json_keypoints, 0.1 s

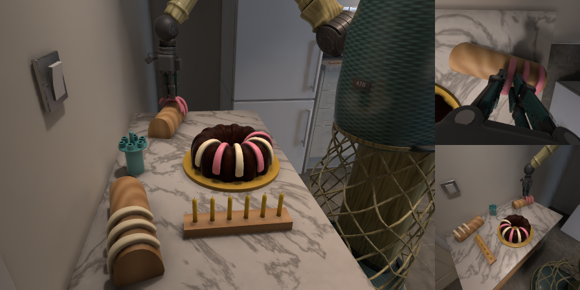R 638 -492 131, 1 -1 -100, -62 -78 0, 18. Base. Camera 1012 528 462, -44 -77 -46, -87 49 2
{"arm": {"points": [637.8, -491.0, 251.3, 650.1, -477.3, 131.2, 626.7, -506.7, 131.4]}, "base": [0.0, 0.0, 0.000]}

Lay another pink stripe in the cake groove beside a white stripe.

{"arm": {"points": [638.6, -477.6, 296.9, 648.1, -464.0, 176.8, 630.7, -492.9, 176.9]}}
